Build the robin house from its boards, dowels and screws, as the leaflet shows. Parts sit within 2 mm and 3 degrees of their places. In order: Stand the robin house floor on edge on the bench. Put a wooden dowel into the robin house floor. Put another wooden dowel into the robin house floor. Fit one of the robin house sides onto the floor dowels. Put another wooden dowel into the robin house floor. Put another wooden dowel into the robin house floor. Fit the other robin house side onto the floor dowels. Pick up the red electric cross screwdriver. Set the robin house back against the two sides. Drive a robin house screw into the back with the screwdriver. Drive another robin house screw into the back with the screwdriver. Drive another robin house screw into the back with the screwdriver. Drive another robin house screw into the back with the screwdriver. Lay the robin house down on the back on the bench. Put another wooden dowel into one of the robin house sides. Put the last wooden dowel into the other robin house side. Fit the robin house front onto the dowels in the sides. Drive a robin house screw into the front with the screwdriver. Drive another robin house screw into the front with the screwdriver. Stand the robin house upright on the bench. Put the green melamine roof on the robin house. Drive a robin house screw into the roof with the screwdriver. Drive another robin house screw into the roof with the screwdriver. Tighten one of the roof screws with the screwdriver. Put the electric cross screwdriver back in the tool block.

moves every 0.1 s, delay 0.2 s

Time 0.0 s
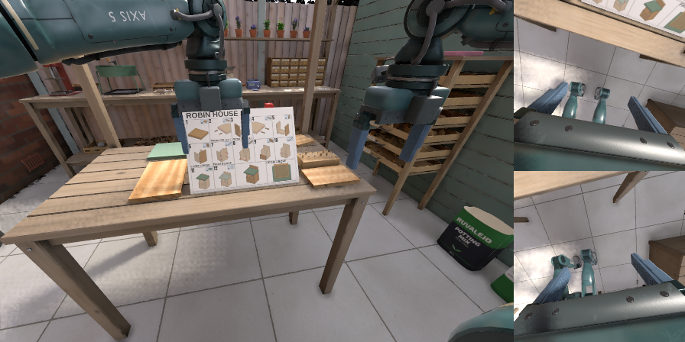C531 R555543326501600500597499523110e607496274 L476540340499600500597500523110e429499282 E487531

hold
E491502
E468508
E435516
E401525
E374532
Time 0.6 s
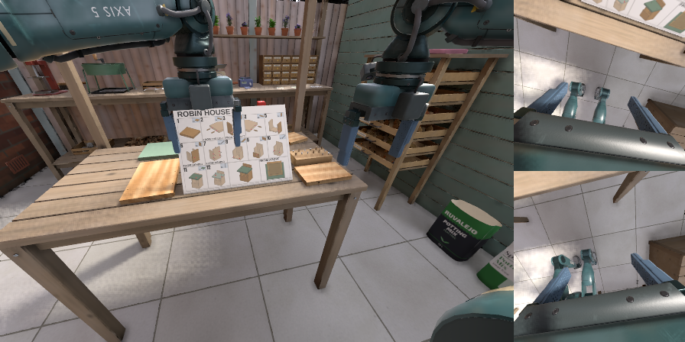C532 R548542330501600500596499530110e603496281 L469539338499600500596500529110e426499278 E483532

E360535
E358535
E372532
E398525
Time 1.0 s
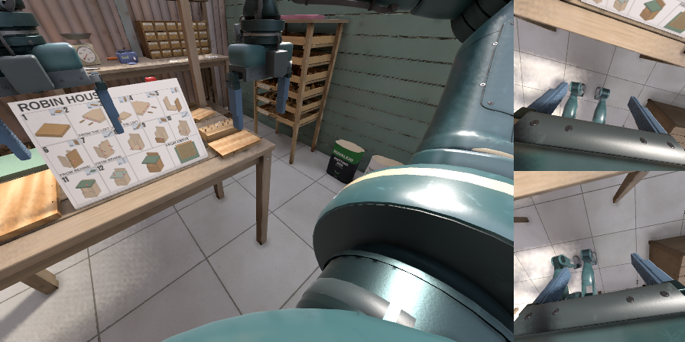C540 R491540343501600500568499573110e563493328 L418537311499600500569500573110e410496237 E453540

E435516
hold
hold
hold
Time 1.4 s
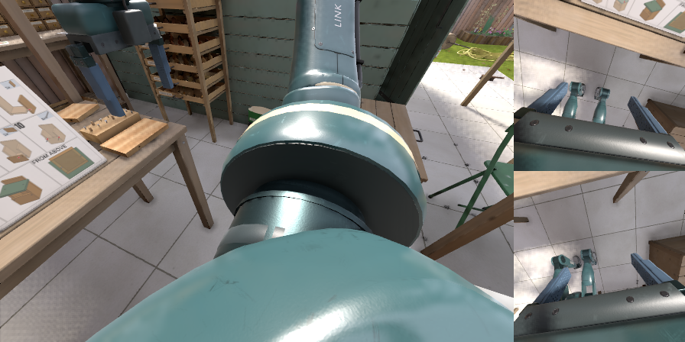C546 R445537332501600500533499594110e518491347 L392535273499600500534500594110e414494202 E430546

hold
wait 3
E511500
E535499
E567498
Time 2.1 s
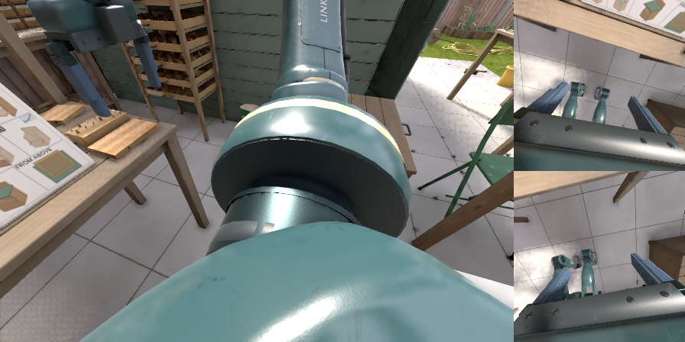C546 R443537331501600500531499595110e515491348 L391534270499600500531500595110e415494200 E428546

E600497
E627497
E646496
E654496
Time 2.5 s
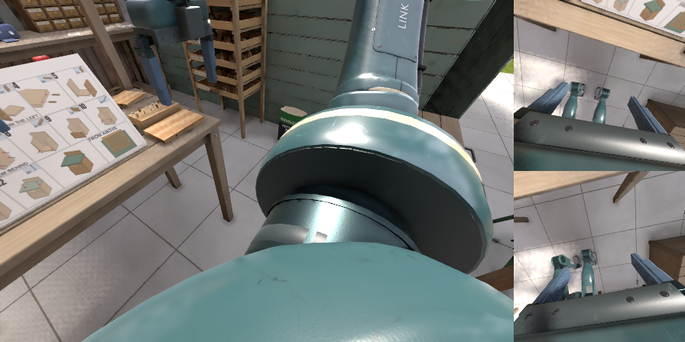C546 R473537342501600500556499583110e547491338 L407535299499600500557500582110e410494224 E444545

E650496
E634496
E609497
E576498
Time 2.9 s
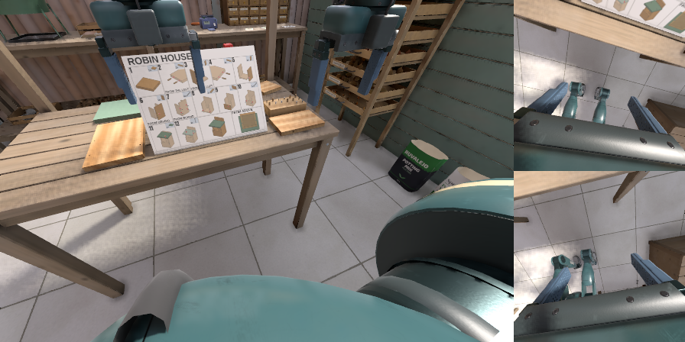C545 R544538334501600500594499533110e601491287 L465535339499600500595500533110e424494277 E481545

hold
hold
hold
hold
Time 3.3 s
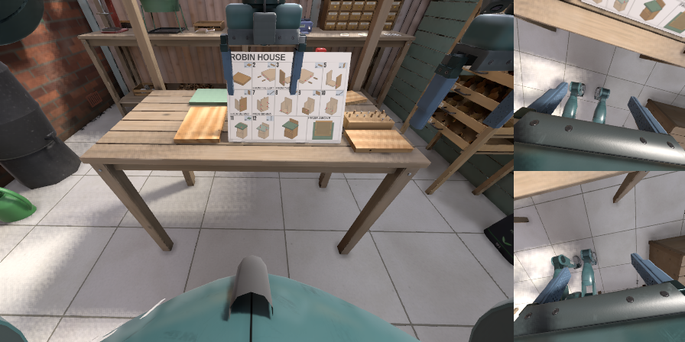C544 R575538314501600499600499501110e614491251 L501535343500600501600500501110e442494298 E499544

hold
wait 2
R500498500 L500498500
R500493500e500493500 L500493500e500493500
R500485500e500484500 L500485500e500484500
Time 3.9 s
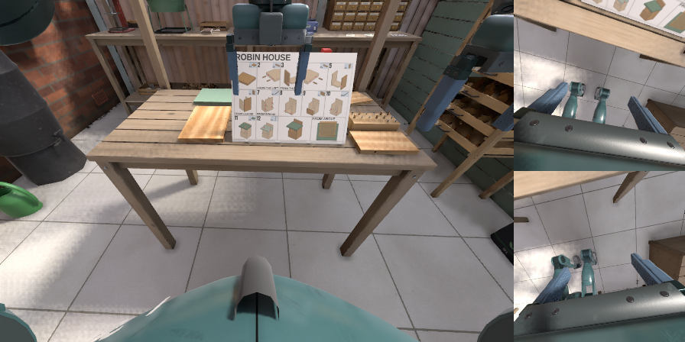C544 R576538313501600499600499500110e614491250 L503535343500600501600500500110e443494299 E500544

R500478500e500478500 L500478500e500478500
R500473500e499476500 L500473500e501477499
R500474500e499477500 L500475500e501478499
R500477500e500478500 L500477500e501478500
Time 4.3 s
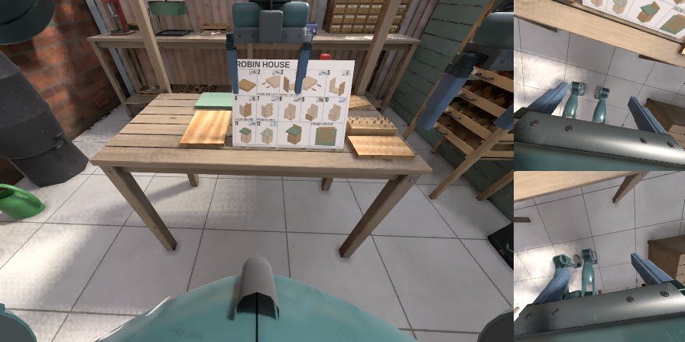C544 R576537313501600499600499500110e614492250 L503534343500600501600500500110e444495298 E500544

R500478500e500478500 L500478500e500478500
R500479500e500479500 L500479500e500478500
R500480500e500479500 L500480500e500479500
R500485500e501481500 L500485500e498481501
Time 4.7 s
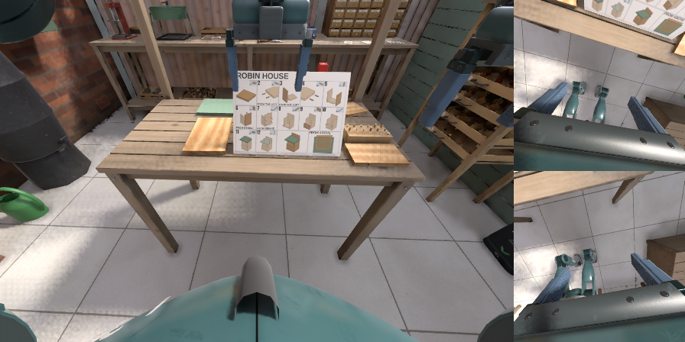C544 R576536313501600499600499500110e614492250 L502533343500600501600500500110e444495298 E500544

R500492500e502488500 L500492500e498488502
R500498500
hold
hold
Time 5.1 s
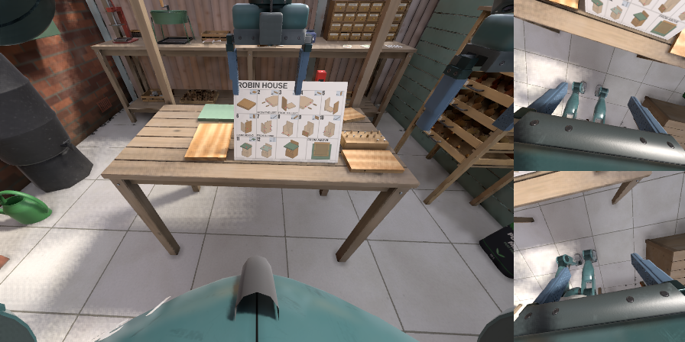C544 R576538313501600499600499500110e614491250 L502535343499600501600501500110e443495299 E500544

hold
hold
B500499501
B500497502
B500494504
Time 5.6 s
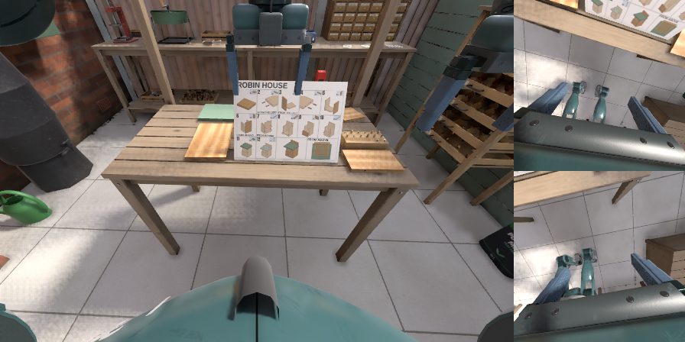C544 R576538313501600499600499500110e614491250 L502535343500600501600500500110e443495299 E500544

B500491505
B500488507
B500486509
B500483511
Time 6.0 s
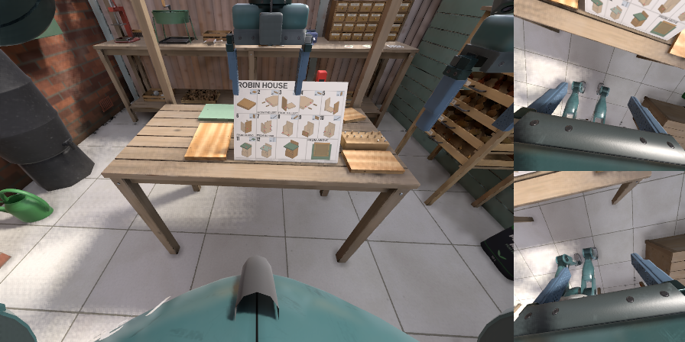C544 R576538313501600499600499500110e614491250 L503535343500600501600500500110e443495299 E500544

B500481512
B499478514
B499476515
B500474517
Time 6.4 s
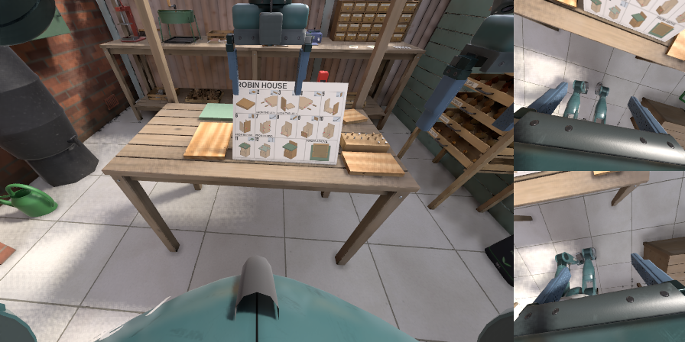C544 R576538313501600499600499500110e615491250 L503535343500600501600500500110e443495299 E500544

B500473518
B500470519
B500468520
B500466522
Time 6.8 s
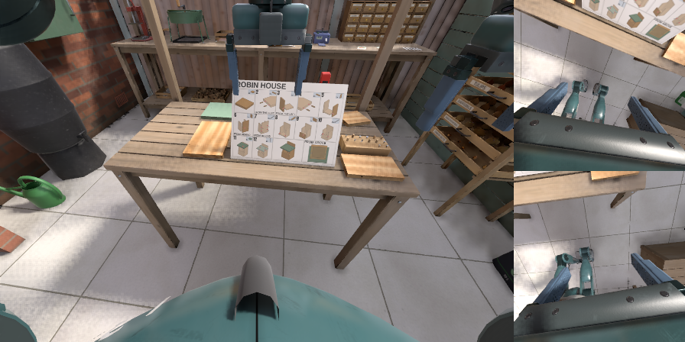C544 R576538313501600499600499500110e614491250 L502535343500600501600500500110e443495299 E500544

B500464523
B500463523
B500462524
B500461525
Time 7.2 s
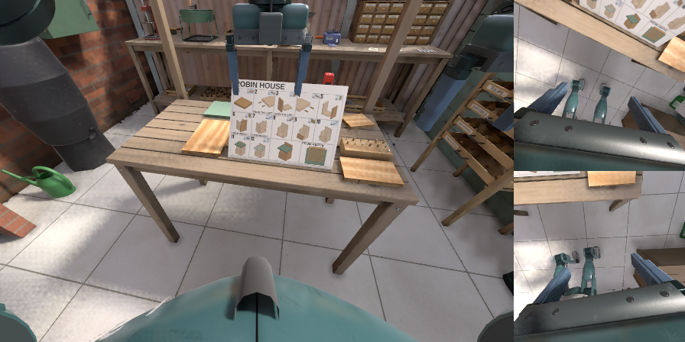C544 R576538313501600499600499500110e614491250 L502535343500600501600500500110e443495299 E500544

B500461526
B500460526
B500459526
B501458526
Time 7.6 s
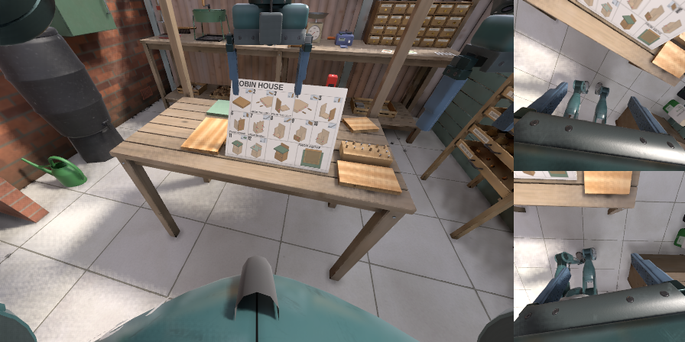C544 R576538313501600499600499500110e614491250 L502535343500600501600500500110e443495299 E500544

B501458527
B500459526
B500460526
B500460526
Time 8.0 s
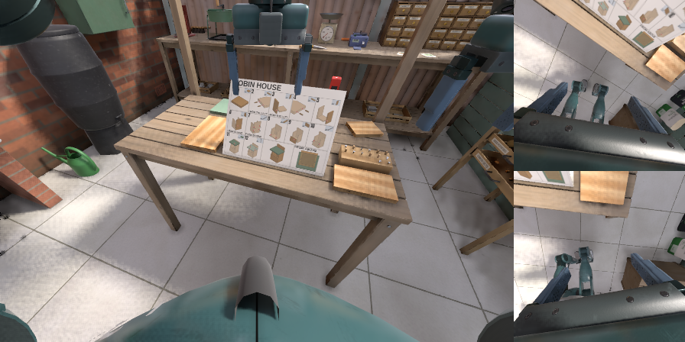C544 R576538313500600499600500500110e614491250 L502535343500600501600500500110e443495299 E500544

B500460525
B500461525
B500462524
B500463524
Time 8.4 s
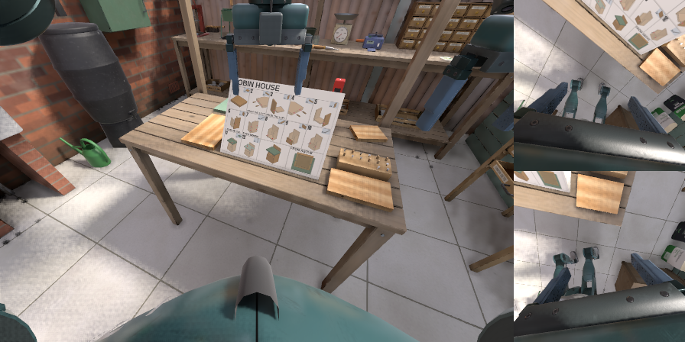C544 R576538313501600499600499500110e614491250 L503535343500600501600500500110e443495299 E500544

B500464523
B500466522
B500467521
B500469520
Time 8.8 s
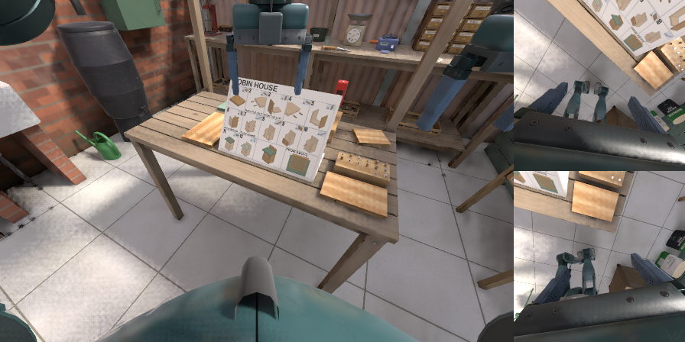C544 R576538313501600499600499500110e614491250 L502535343500600501600500500110e443495299 E500544

B500471518
B500473517
B500476516
B500478515
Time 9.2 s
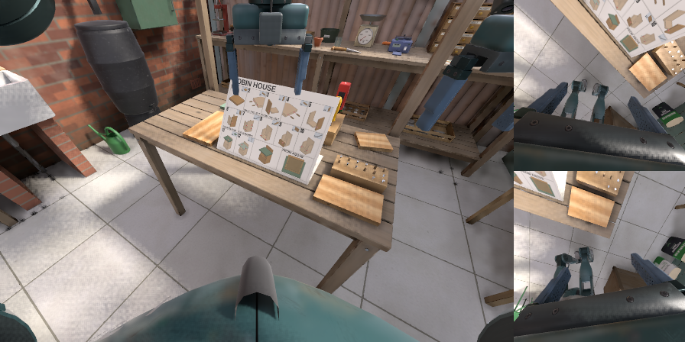C544 R576538313501600499600500500110e614491250 L502535343500600501600500500110e443495299 E500544

B500480513
B500482511
B500484510
B499487508
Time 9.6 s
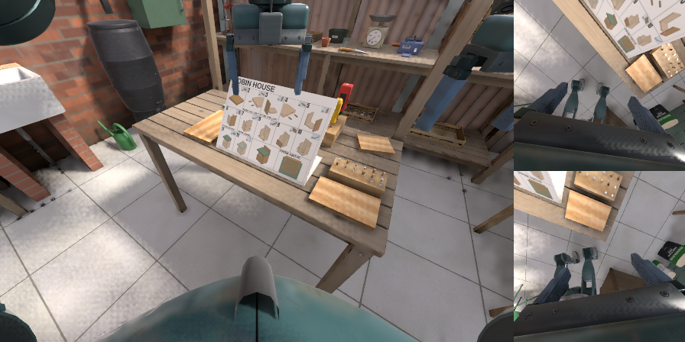C544 R576538313501600499600499500110e614491250 L502535343500600501600500500110e443495299 E500544

B499490506
B500493505
B500496503
hold
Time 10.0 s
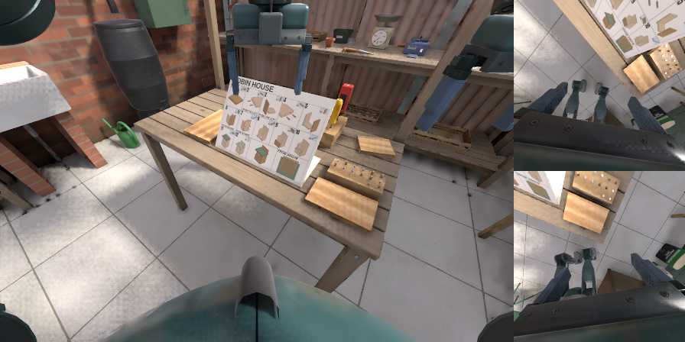C544 R576538313500600499600500500110e614491250 L502535343500600501600500500110e443495299 E500544

B500498500
B500497500
B500494500
B500492500
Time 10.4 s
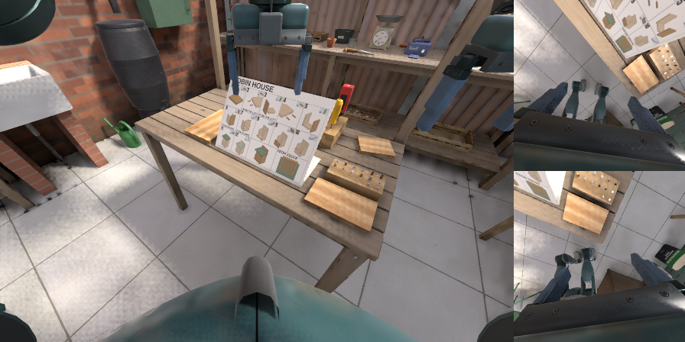C544 R576538313501600499600499500110e615491250 L503535343500600501600500500110e443495299 E500544

B500489500
B500487500
B500484500
B500482500
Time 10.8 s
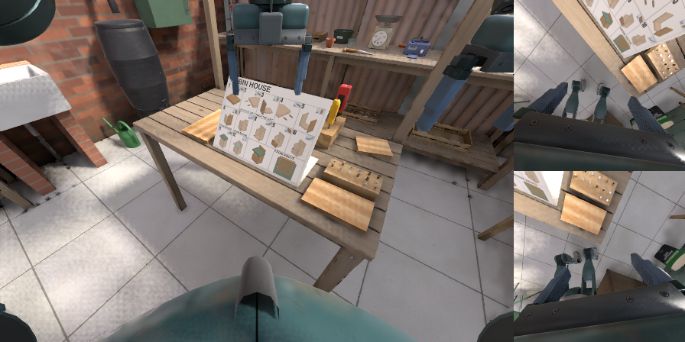C544 R576538313501600499600499500110e614491250 L503535343500600501600500500110e443495299 E500544

B500480500
B500478500
B500476500
B500474500
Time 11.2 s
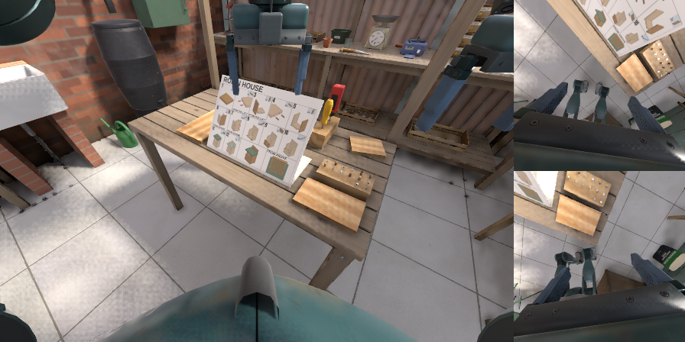C544 R576538313501600499600499500110e614491250 L503535343500600501600500500110e443495299 E500544

B500473500
B500471501
B500470501
B500468500
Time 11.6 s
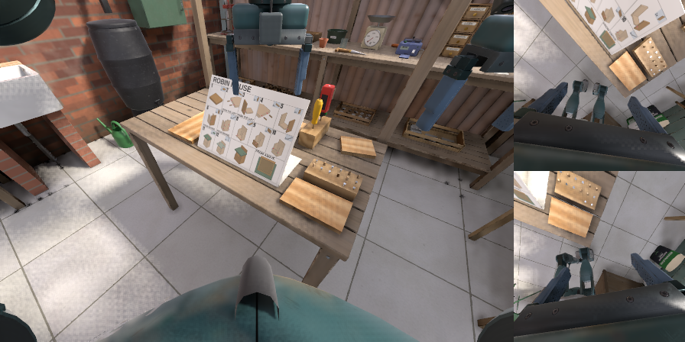C544 R576538313501600499600499500110e614491250 L502535343500600501600500500110e443495299 E500544

B500466500
B500464500
B500463500
B500462500
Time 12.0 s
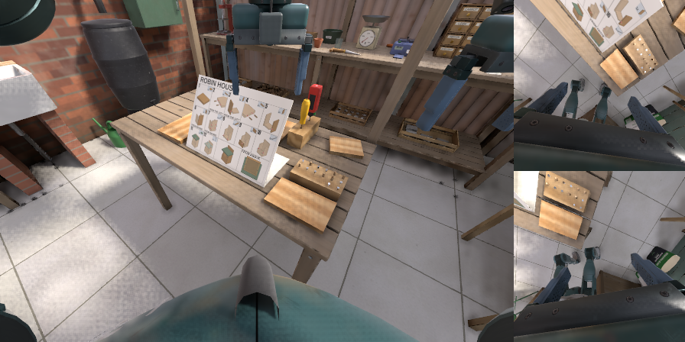C544 R576538313501600499600499500110e615491250 L503535343500600501600500500110e443495299 E500544

B500462500
B500461500
B500460500
B500459500
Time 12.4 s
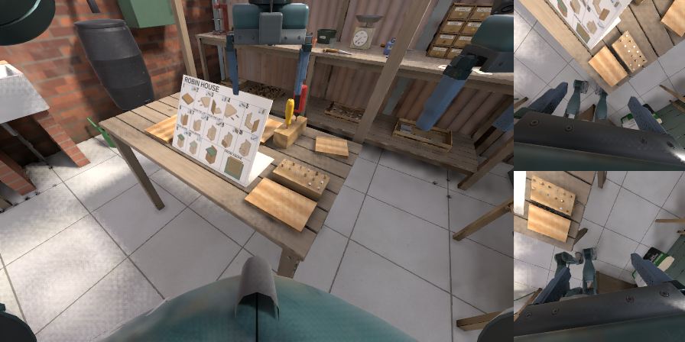C544 R576538313501600499600499500110e614491250 L502535343500600501600500500110e443495299 E500544

B500458500
B500458500
B500458501
B500459501
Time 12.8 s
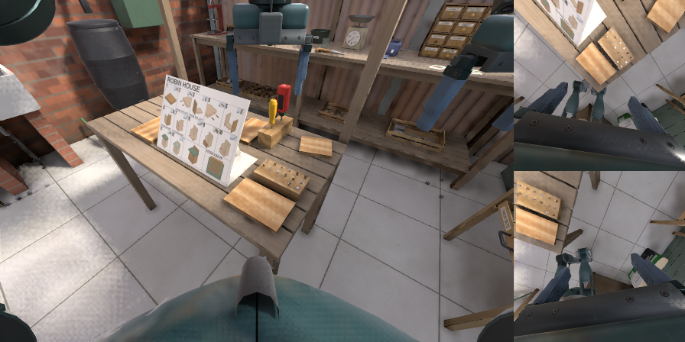C544 R576538313500600499600500500110e614491250 L502535343500600501600500500110e443495299 E500544

B500459500
B500459500
B500460500
B500460500
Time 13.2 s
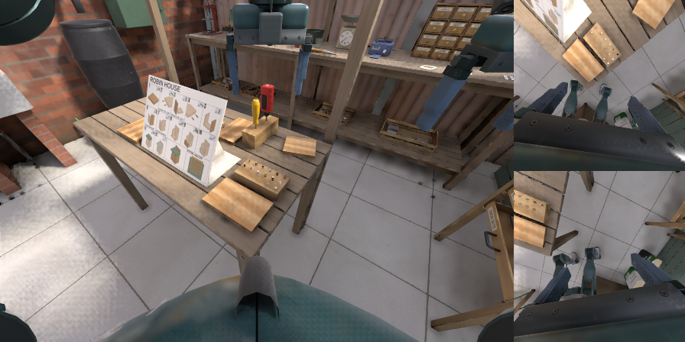C544 R576538313501600499600499500110e614491250 L502535343500600501600500500110e443495299 E500544

B500461500
B500461500
B500463500
B500463500
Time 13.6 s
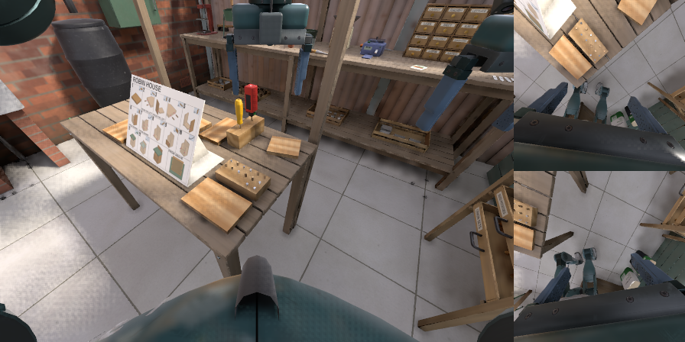C544 R576538313501600499600499500110e615491250 L503535343500600501600500500110e443495299 E500544

B500464500
B500465500
B500467501
B500469501
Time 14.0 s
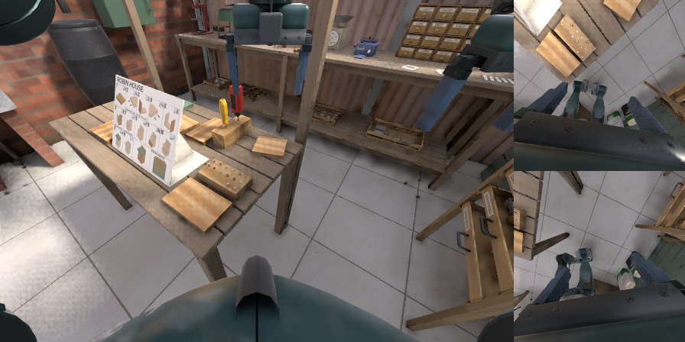C544 R576538313501600499600499500110e614491250 L502535343500600501600500500110e443495299 E500544

B500471500
B500473500
B500474500
B500476500
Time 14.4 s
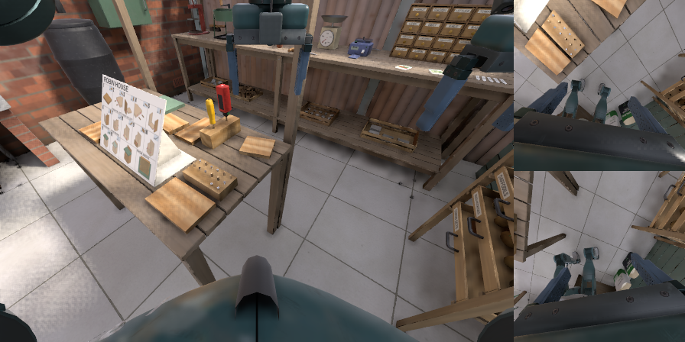C544 R576538313500600499600500500110e614491250 L502535343500600501600500500110e443495299 E500544

B500478500
B500480500
B500483500
B500485500
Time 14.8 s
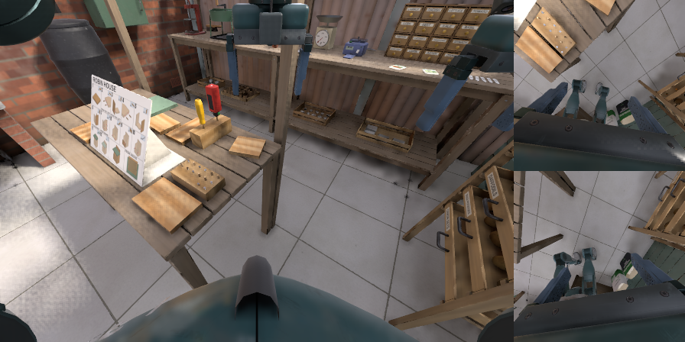C544 R576538313500600499600500500110e614491250 L502535343500600501600500500110e443495299 E500544

B500487500
B500489500
B500492500
B500494500
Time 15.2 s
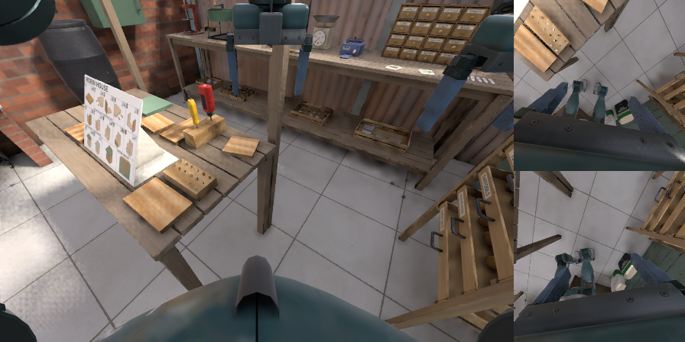C544 R576538313500600499600500500110e614491250 L502535343500600501600500500110e443495299 E500544

hold
B501498502
B503497509
B507494521
